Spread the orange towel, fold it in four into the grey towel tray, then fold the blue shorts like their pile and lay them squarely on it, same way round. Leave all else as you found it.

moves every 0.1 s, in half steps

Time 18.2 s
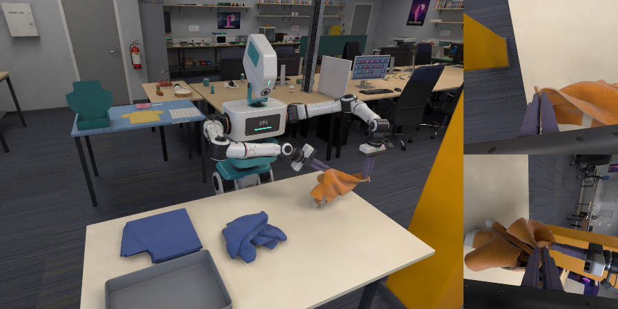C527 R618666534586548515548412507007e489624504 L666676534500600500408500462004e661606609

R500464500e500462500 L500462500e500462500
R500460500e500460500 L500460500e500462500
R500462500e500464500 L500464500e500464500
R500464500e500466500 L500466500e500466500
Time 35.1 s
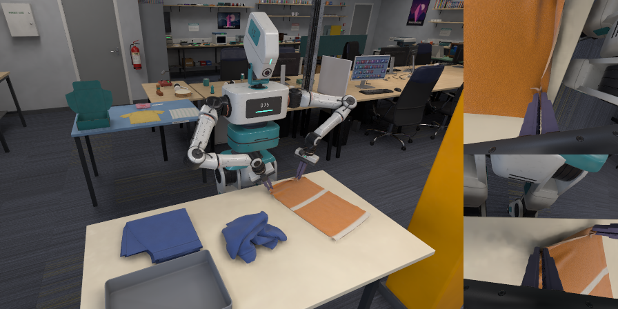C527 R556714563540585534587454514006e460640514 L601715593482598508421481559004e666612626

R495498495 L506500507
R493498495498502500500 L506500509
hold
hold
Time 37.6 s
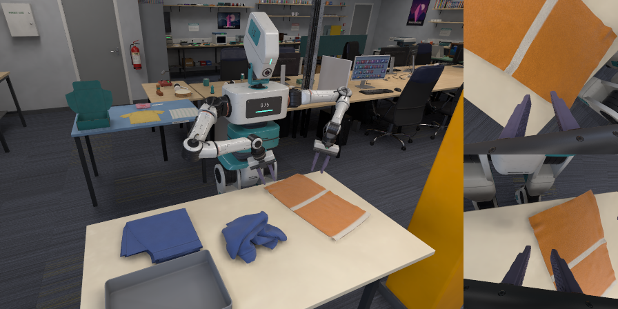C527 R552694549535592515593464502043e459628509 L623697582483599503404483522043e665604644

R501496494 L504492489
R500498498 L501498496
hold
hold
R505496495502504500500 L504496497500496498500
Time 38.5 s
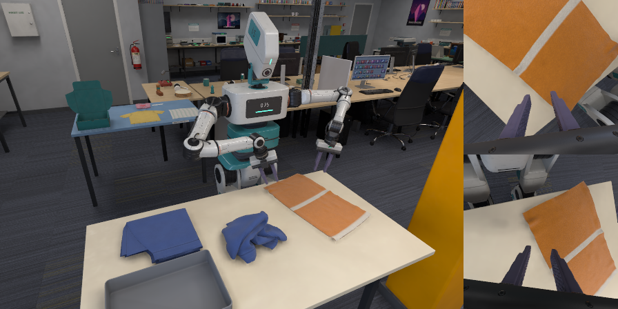C527 R555691545536592515593465493043e460626508 L626693578484599502402484508043e665603642

R528476468508522498500 L521478471503468495500
R528478466508524498500 L521476471503468495500
R528478466508524498500 L523476471501466496500
R530478465508522498500 L521478471501466496500
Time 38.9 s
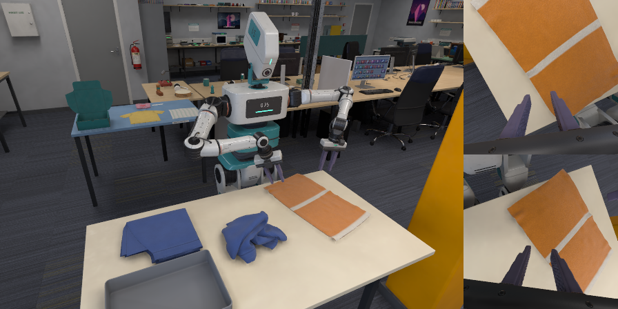C527 R560686538539591514591465476043e462625507 L630689572488599500402488486043e665602639

R530478465508522498500 L522478469503466493500
R530478465508522498500 L522478469503466493500
R530480465508524498500 L522478469501466496500
R530480465508524498500 L521480471501468496500
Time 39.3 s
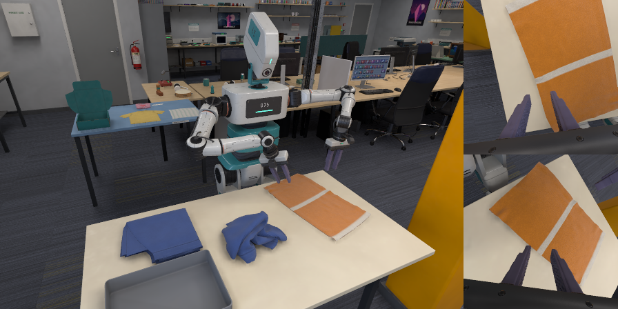C527 R567681530543590512584466457043e465624506 L635683565492600499410492457043e666600634

R529480463508522498500 L520482469501468496500
R529480463508522498500 L522482469501466496500
R530482465508522498500 L522480469503466495497
R529482463508524498500 L522480469503466495500
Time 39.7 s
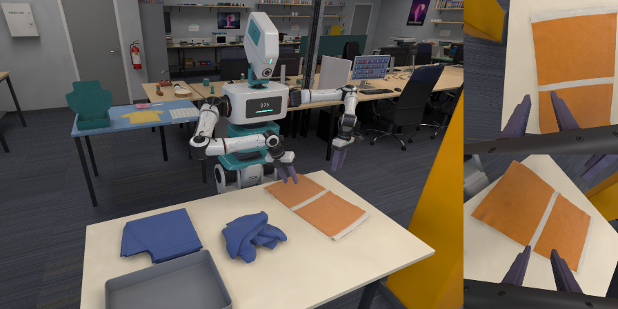C527 R573677523545589511576469443043e469623506 L639680559495600499422495438043e666597629

R529482463508524498500 L522482467501468494500
R529484463508522498500 L522484467501468494500
R531484463507522496500 L522484469501466496500
R531486463507524496500 L522484467502466498500
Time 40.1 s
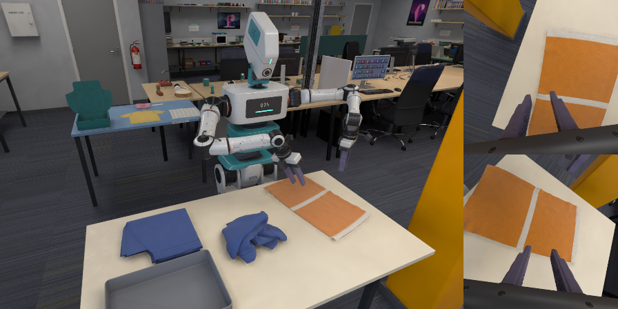C527 R581673513548587508562473427043e474622505 L645675551500600500443500418040e666595622

R531486463508524498500 L522484467500466498500
R531486463508524498500 L522486467500466498500e494484473
R531484463508524498500e524488497 L520486467500466500500
R531484461508524498500 L519484465500466500500
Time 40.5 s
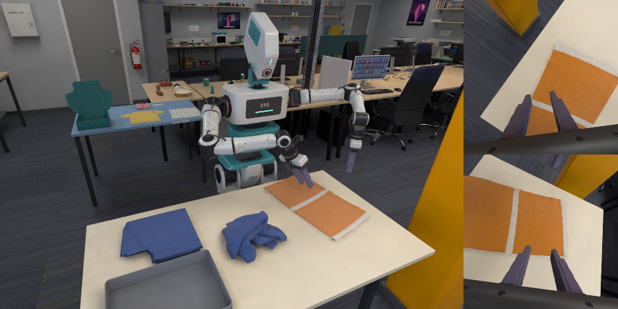C527 R587670505550587505547477415043e479621504 L650672543500600500467500406040e664592616

R531486461508522498500 L521486465500466500500
R531488461508522498500 L521488465500468500500
R531488461508524498500 L521486463498468498497
R531488461508524498500 L521486463498466498500
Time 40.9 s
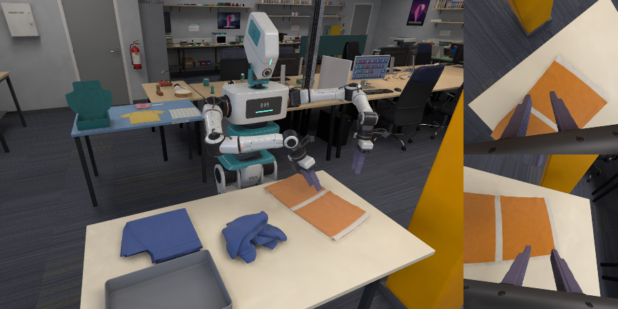C527 R594667496551586502531483406043e486619505 L654669535500600500492500400040e663591609

R531488461508524498500 L521486463500466500500
R533488461508524498500 L521488463500466500500
R533488461508524498500 L521488463500466498500
R533488461507524496500 L521488463498466498500
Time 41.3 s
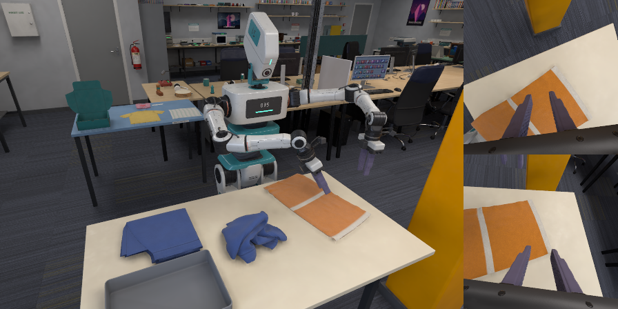C527 R601664488552586498513490401043e494617506 L659666527500600501519501402037e660590601

R533490461507524496500 L521488461498466500500
R533490461508524498500 L523490461500466500500
R531490461508524498500 L523490461500468498500
R527492464506522499500 L519492465500470498500
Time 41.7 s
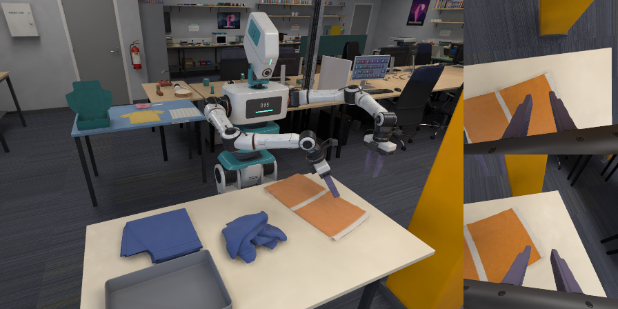C527 R609662479552585495495497400043e503615508 L664663518500600500543500410037e657590593

R524494469504518499500 L516492470498474500500
R520494478504514499500 L514494477498480500500
R515496485502510500500 L509498486500488498500
R506498491 L503500493500494498500
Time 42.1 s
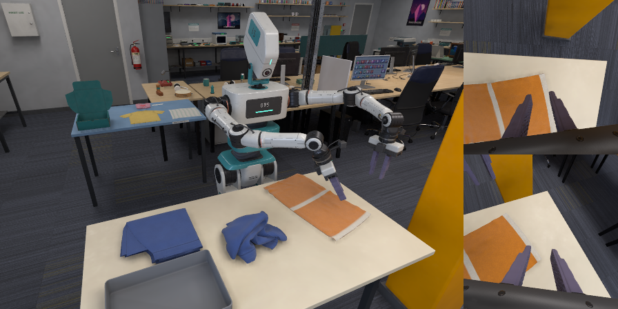C527 R613661474552585492484500401043e510612510 L666662513500600500557500418037e654590587

R502500498500502498500 L502500498
hold
R500500500500500500500
hold
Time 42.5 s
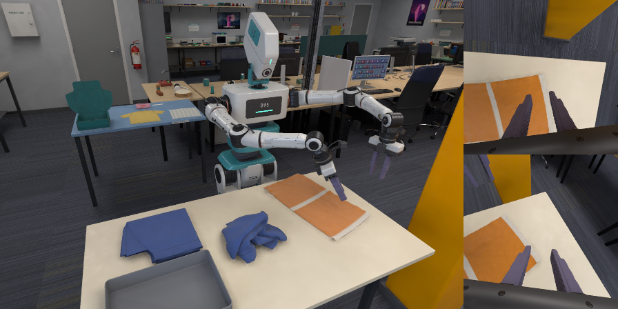C527 R613661473552585491483500401043e510612510 L667662513500600500558500418037e654590587

hold
hold
R500506500 L500506500
R500518500e500516500 L500516500e498510498
R500530500e500530500 L500528500e498524498
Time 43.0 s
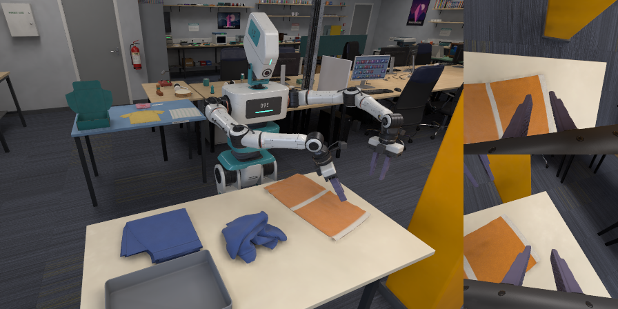C527 R613662473552585491483500401043e510614510 L667663513501600500558500418037e653591587

R500538500e500540500 L500538498e500538500
R500546500e500544500 L500546500e502542500
R500548500e500542500 L500548500e500542500
R500544500e500542500 L500544500e500542500
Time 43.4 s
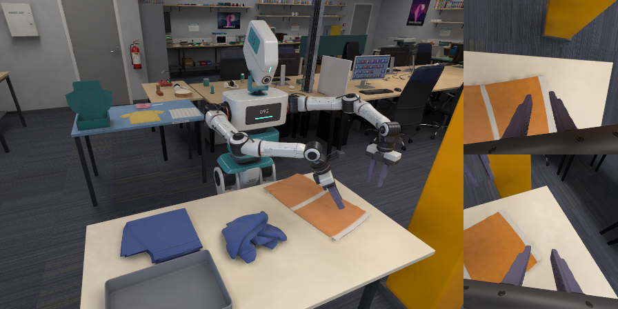C527 R613673473552585492483500401043e510623510 L667674513501600500558500418037e653600587

R500540498e500540500 L500540500e500540500
R500540500e500540500 L500540500e500540500
R500540500e500540500 L500540500e500540500
R500538500e500538500 L500538500e500540500
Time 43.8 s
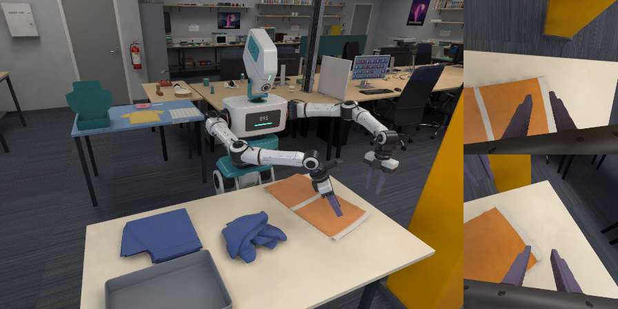C527 R613682473552585491483500401043e510632510 L667683513501600500558500418037e653609587

R500538500e500538500 L500538500e500540500
R500538500e500540500 L500540500e500540500
R500540500e500542500 L500540500e500540500
R500540500e500540500 L500540500e500540500
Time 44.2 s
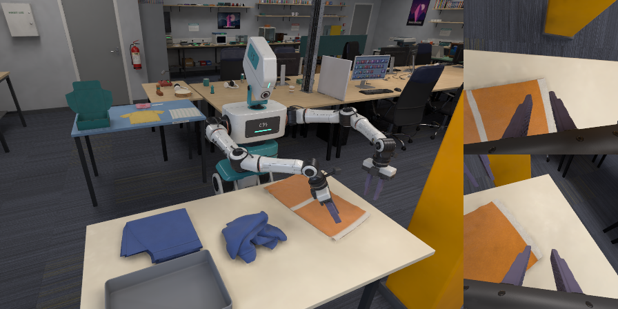C527 R613689473552585491483500401043e510641510 L667691513501600500558500418037e653618587

R500540500e500540500 L500540500e500540500
R500540500e500540500 L500540500e500540500
R500538500e500538500 L500538500e500540500
R500538500e500538500 L500538500e500538500
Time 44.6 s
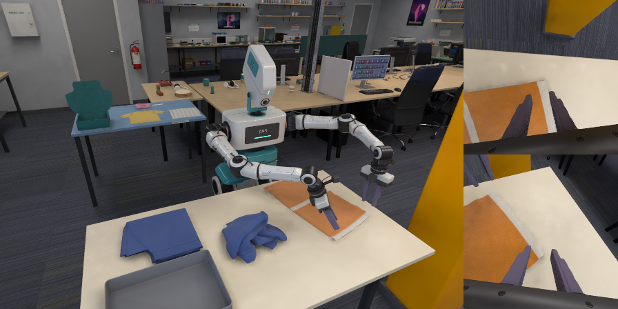C527 R613698473552585491483500401043e510650510 L667700513501600500558500418037e653627587

R500536500e500538500 L500536500e500536500
R500530500e500534500 L500528500e500534500
R500518500e500524500 L500518500e498526500
hold
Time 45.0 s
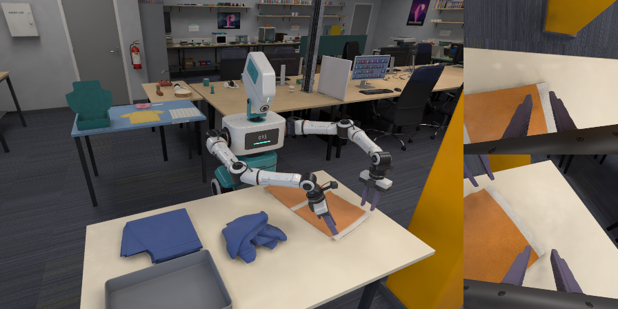C527 R613706473552585491483500401043e510657510 L667707513501600500558500418037e653634587

hold
hold
hold
L500502500
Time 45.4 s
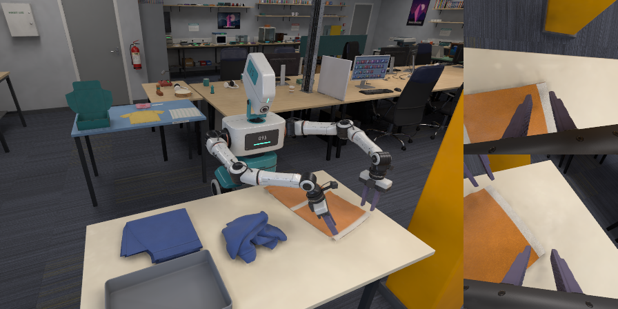C527 R613706473552585491483500401043e510657510 L667707513501600500558500418037e653634587

R500502500
R502506500 L500506500
R504510501 L502510500500498500500
R506514501 L502516500
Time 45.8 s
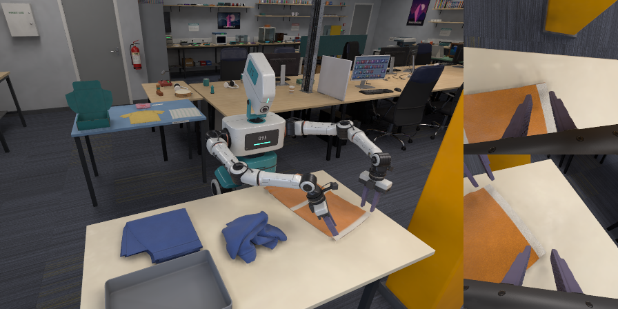C527 R614707473552585491483500401043e511658511 L667708513501600500559500419037e653635587

R508518500 L504520497500496500500
R510522500 L504524497500496500500
R512524500 L504524497500496500500
R511522502 L504522497500496500500
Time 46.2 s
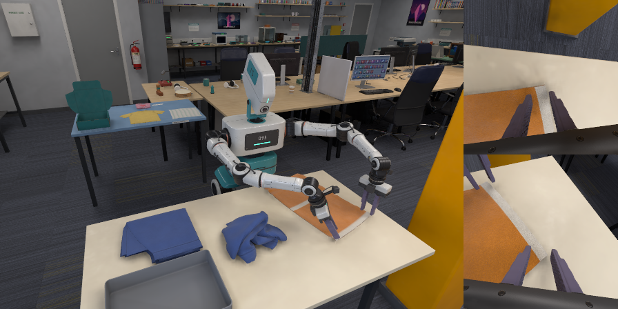C527 R616711473552585492483500401043e513659512 L667713512500600500560500420037e653637586

R508518500 L504520497500496500500
R506514501 L504516499
R504510501 L504510499
L502504500
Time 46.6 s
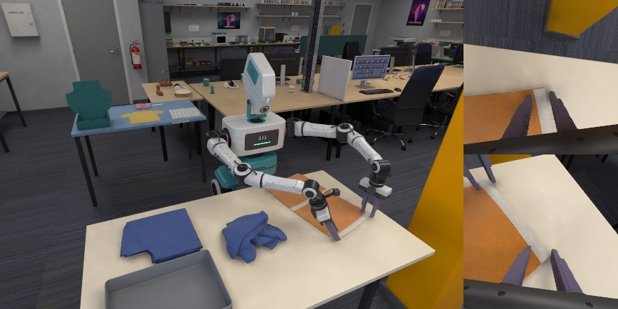C527 R617715474552585491483500401043e515661513 L668716512500600500562500422037e653639585

hold
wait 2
R502502498 L500502500
R502504500 L500504500
R504506501 L500508500
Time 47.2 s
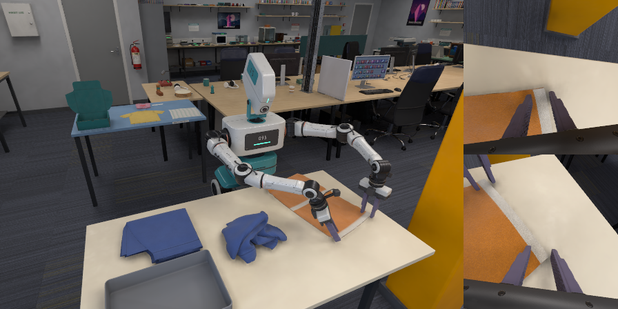C527 R617715473552585491483500401043e516661514 L668717512500600500562500421037e653639585

R504506499 L500508500
R504504499 L500506500
R504504499500500500493 L500506500500498500494
R502504500 L500508500
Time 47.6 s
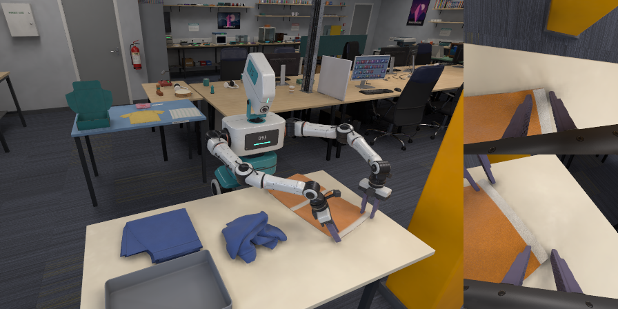C527 R618716473552585491483500401043e517661514 L668717512500600500562500422037e653640585

R502504500
R502506500500500500490
R504506499500500500490
R504506497500500500503
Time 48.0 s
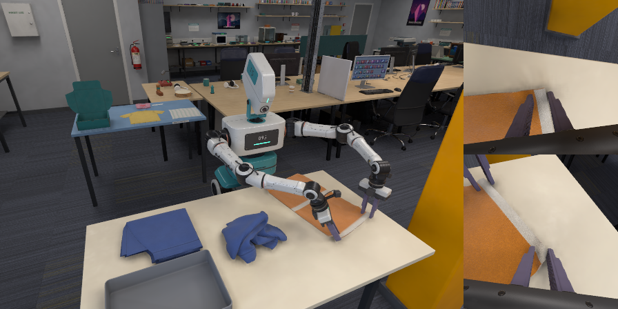C527 R619716474552585492484500401026e517661515 L668718512500600500563500422031e653640585

R502508498
L500508500
hold
hold
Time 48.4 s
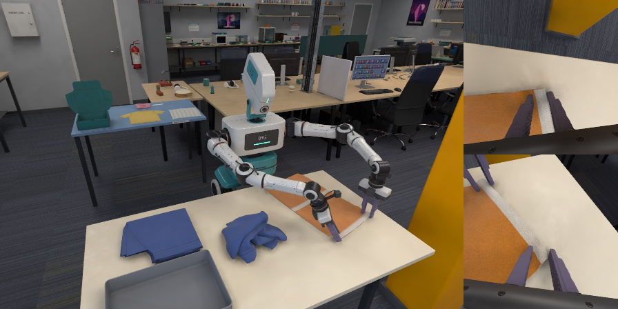C527 R619716473552585492483500401036e518661515 L668718512500600500563500422031e653640585

hold
hold
L500510500
hold
R502510500 L500508500
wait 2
R500508500
hold
R502510500 L500510500
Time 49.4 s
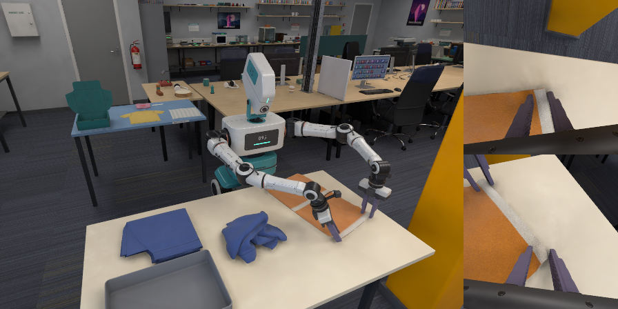C527 R619716473553585492483500401036e518661515 L668718512500600500563500422031e653640585

hold
hold
hold
L500508500
hold
hold
L500510500
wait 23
R502510500500500500490 L500508500500502500492
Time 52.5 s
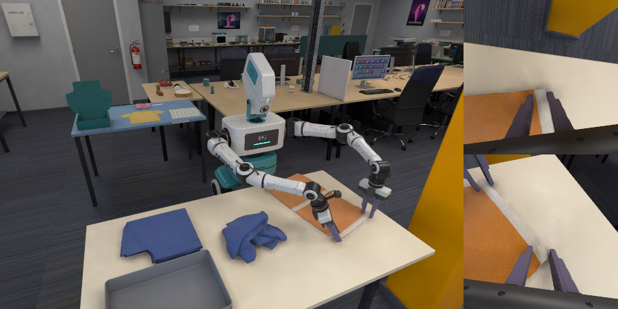C527 R619716473553585492484501401036e518661515 L668718512500600500563500422031e653640585

R500510500500500500490
R500510500498500502490 L500510500
R502510500498500502500
R502510498500500502496
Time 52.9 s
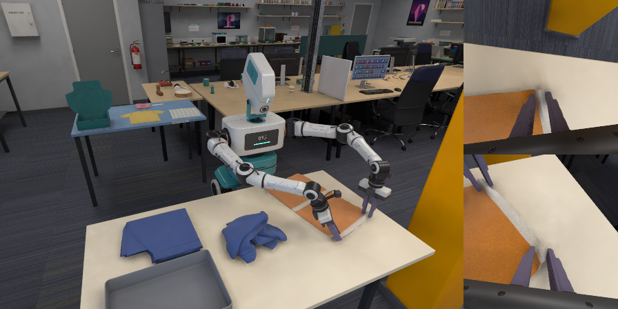C527 R619716474553585492484500401026e518661515 L668718512500600500562500422023e653640585

R499512496500500500503 L502508498
R500512498498500500495 L502508500500500500497
L502510500500500500506
R500512500500500502492
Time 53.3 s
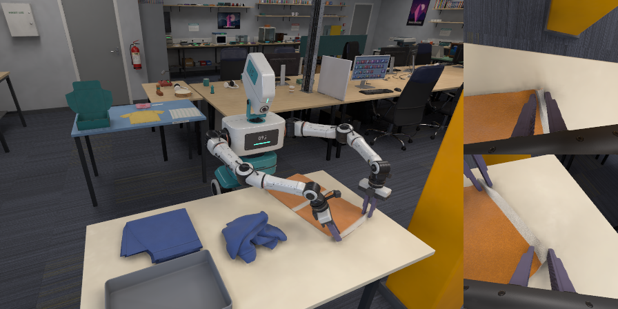C527 R619716473553584491484500401029e518661515 L668718512500600500562500422020e653640585

hold
hold
R499512496
R501514496498502502496 L502510500500500500496
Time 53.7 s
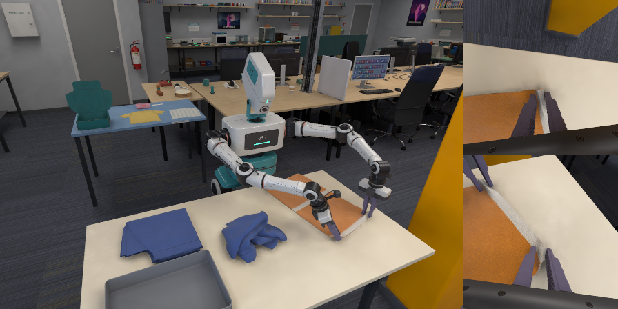C527 R619716474553584492484501401018e518661515 L668718512500600500562500422016e653640585

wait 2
R498514498500500502500
hold
R500514498
hold
L502508500
hold
L502510498
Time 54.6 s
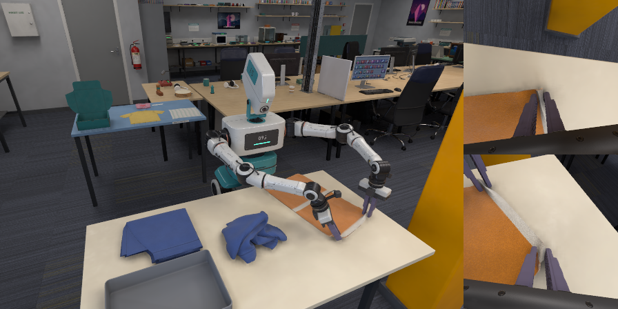C527 R620716473553584492483501401018e518661515 L668718512500600500562500422016e653640585

hold
hold
L502510500
R500516498
hold
R500514498
hold
hold
hold
hold
hold
hold
hold
hold
hold
hold
hold
hold
L502512500
hold
L502510500
R500516498
hold
hold
R500514498
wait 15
R500516498498500502494 L502510500500500500493
hold
R500514498500500502492
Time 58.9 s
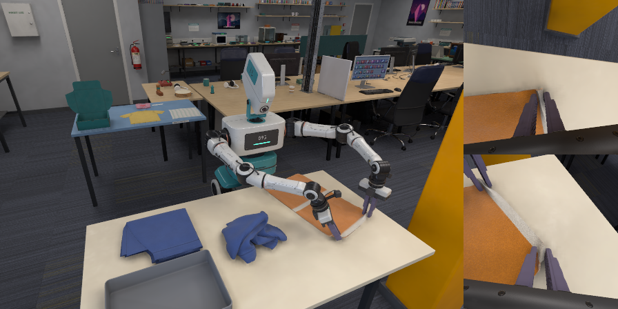C527 R620716473553584491484500401018e518661515 L668718512500600500562500422016e653640585

hold
hold
R499516496
hold
R497514496498500502497 L502512500500500500497
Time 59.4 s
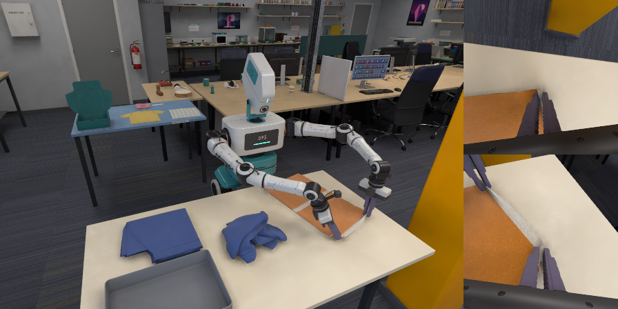C527 R620716474553584492484501401010e518661515 L668718512500600500562500422008e653640585

R497514496498500502497 L502510500
R497514496500502502500
L502510500500500500495
hold
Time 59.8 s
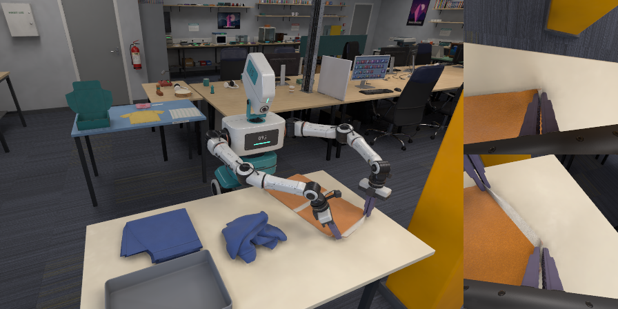C527 R620716474553584492484500401006e518661515 L668718512500600500562500422004e653640585

hold
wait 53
R500512488 L508510490502500498500
R504510481499500504500 L516510478
R509506474 L520506469
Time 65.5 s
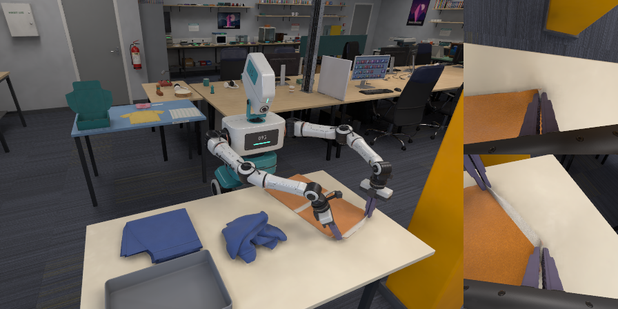C527 R620716472553585492484500401006e521660517 L669718510500600500562500422004e651641582

R509502476 L524500467
R505494485498498502500 L516492476
R499484494498494502500 L506480491
R493468507498490502500 L497466505
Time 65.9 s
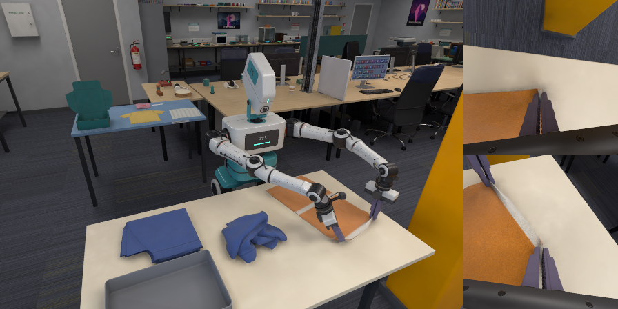C527 R622715469552585493486500401006e530655523 L672715505500600500562500422004e646642575

R489458515498486500500 L491456514
R484454520500484500500 L486452521
R484452524502482500500 L484452524
R483452526500480500500 L483454526
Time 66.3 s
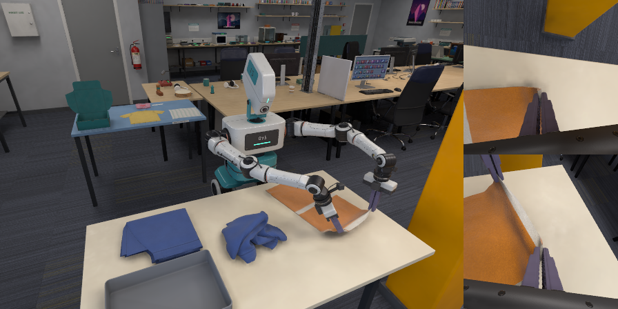C527 R619705473552585499498500400006e522653517 L669705509501600500562499422004e650635582

R483456526500480500500 L481458526502502502500
R481460526502480502500 L481460526
R481462528502480502500 L481462528500502500500
R482462530500478500500 L479462529500504500500
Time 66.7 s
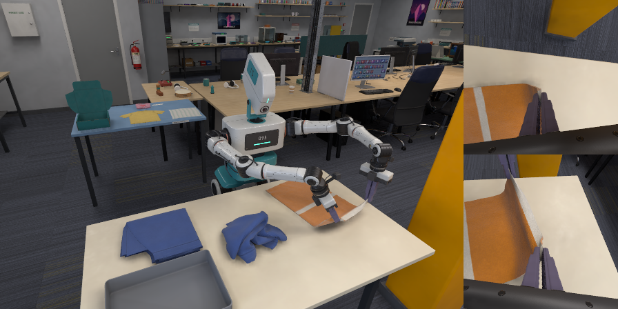C527 R615695479551585507513500401006e517650514 L665696515501600500561499421004e654630589

R478462531500478500500 L478462531
R478464533502480500500 L478464531502502502500
R478466533502480500500 L478466533502504502500e506476531
R477466535500478502500 L476466533e507478533
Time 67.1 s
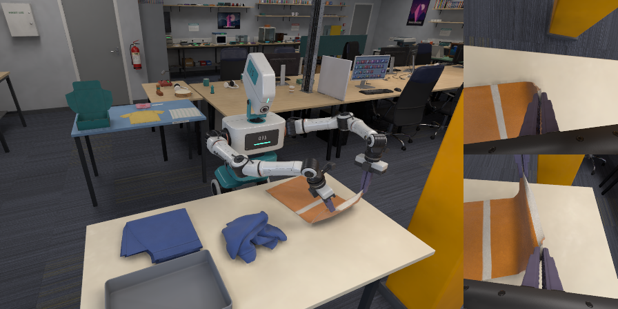C527 R610687486550585515529500404006e512648511 L660688522501600500559500419004e656625597

R475466536500478502500 L475466536500502500500
R477470535500480500500 L477472535500504502500
R478476531502484500500 L478476531
R482482524502486502500 L482482524
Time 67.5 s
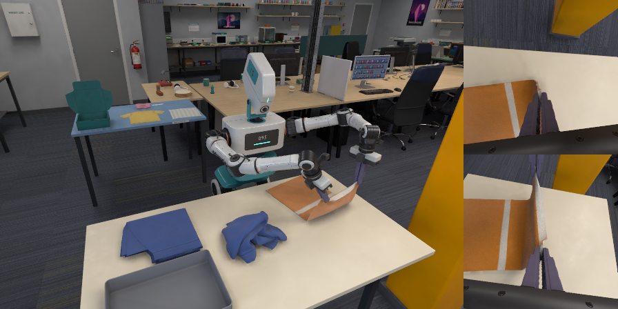C527 R605680494547585522542500409006e509647509 L655681529500600500557500418004e658623604

R487488517500490502500 L488488519502502500500
R492494512500494500500 L492494510
hold
L500500500
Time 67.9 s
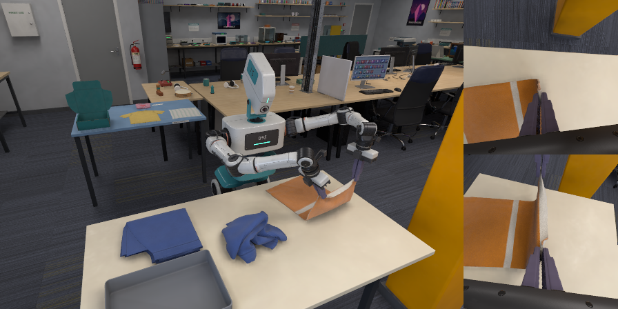C527 R603679496546585524547500412006e507646509 L653679532501600500557500418004e658622606

hold
hold
hold
B495500500
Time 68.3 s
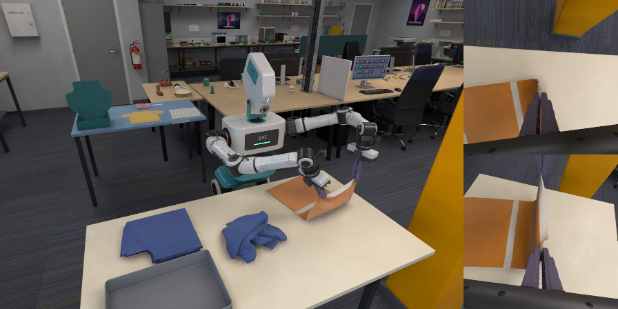C527 R603679496546585525547500412006e508646509 L653679532500600501557500418004e658622606

B482500500
B467500500
B454500500
B447500500
